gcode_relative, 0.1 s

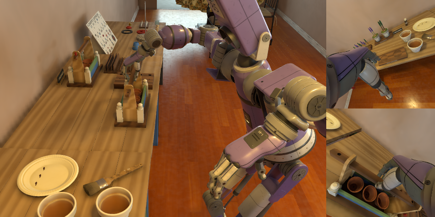R 401 -480 1001, -1 -1 -100, 96 -29 -1, 15, tips 16 35 125, 23 65 126, 4 65 125, -13 74 122. L 342 442 1192, 0 0 -100, -100 0 0, 96, tips 15 12 123, 21 -106 124, 4 -106 125, -13 -107 122. Base. Camera 629 853 1663, -24 -82 -53, -96 27 1

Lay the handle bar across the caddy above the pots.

T1 G91 G1 X-0.7 Y-2.9 Z-0.1 A0.0 B0.0 C0.0 S0.0
